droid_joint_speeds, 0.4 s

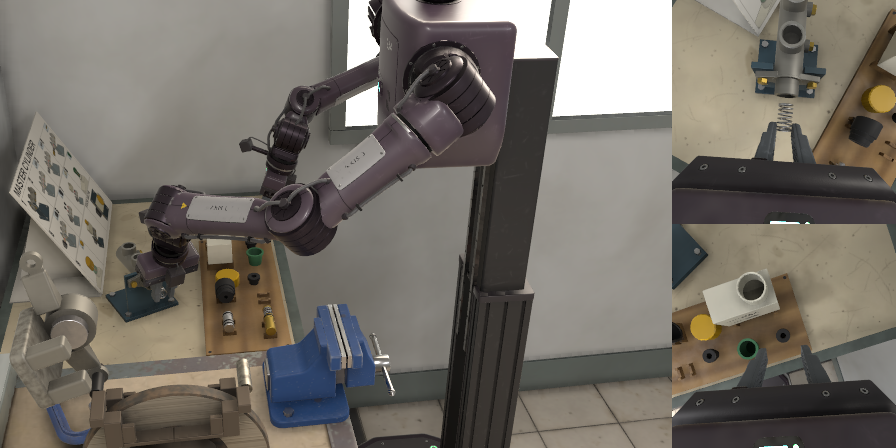R joints -32 52 -1 119 -43 -49 -90, 346 -326 904, 32 -6 -94, -19 -98 -1, 45. L joints 51 10 -69 56 -53 -25 50, 560 -37 890, 18 -33 -93, -89 -46 0, 20. Torso joints 893. Base. Camera 422 1439 1880, -12 -86 -49, -99 13 2

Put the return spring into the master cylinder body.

[0.00, 0.00, 0.00, 0.00, 0.00, 0.00, 0.00, 0.59, 0.03, -0.08, 0.00, -0.10, 0.00, 0.01, -0.02, 1.00, 0.000, 0.000, 0.000, 0.000]
